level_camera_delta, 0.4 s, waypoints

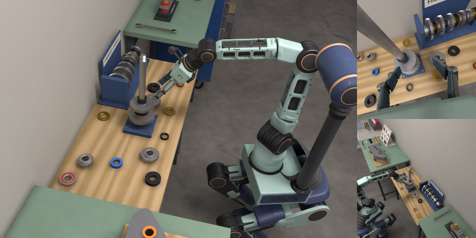R 8 960 1199, -58 80 15, 26 0 97, 101. Base. Camera 1136, 6 68 73, 100 -9 0

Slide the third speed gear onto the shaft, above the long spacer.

R533533566500527499500 B500500500
